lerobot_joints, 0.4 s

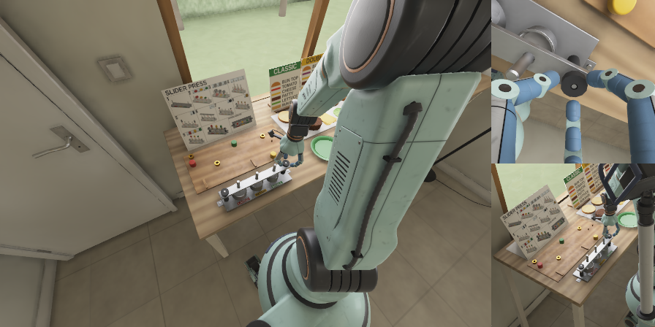R joints 30 12 128 6 34 59, 304 -183 103, 0 0 -100, -7 -100 0, 36, tips 0 -26 147, 22 12 146, -23 13 146. Torso joints 289. Base. Head -30 55. Camera 34 174 670, 50 -29 -82, -50 -87 0
{"j1.pos": 30.2, "j2.pos": 11.6, "j3.pos": 128.5, "j4.pos": 5.9, "j5.pos": 34.1, "j6.pos": 59.1, "grip.pos": 25, "thumb_x.pos": 0.0, "thumb_y.pos": -25.6, "thumb_z.pos": 146.8, "index_x.pos": 22.2, "index_y.pos": 12.4, "index_z.pos": 146.3, "middle_x.pos": -22.7, "middle_y.pos": 13.2, "middle_z.pos": 146.3, "t1.pos": 288.8, "forward.pos": 0.0, "left.pos": 0.0, "turn_left.pos": 0.0, "pan.pos": -30.0, "tilt.pos": 54.7}

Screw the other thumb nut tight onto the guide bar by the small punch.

{"j1.pos": 30.1, "j2.pos": 11.7, "j3.pos": 128.3, "j4.pos": 5.6, "j5.pos": 34.4, "j6.pos": 9.6, "grip.pos": 25, "thumb_x.pos": 0.0, "thumb_y.pos": -25.5, "thumb_z.pos": 146.8, "index_x.pos": 22.1, "index_y.pos": 11.7, "index_z.pos": 146.2, "middle_x.pos": -22.8, "middle_y.pos": 13.2, "middle_z.pos": 146.3, "t1.pos": 288.9, "forward.pos": 0.0, "left.pos": 0.1, "turn_left.pos": 0.0, "pan.pos": -30.0, "tilt.pos": 54.7}
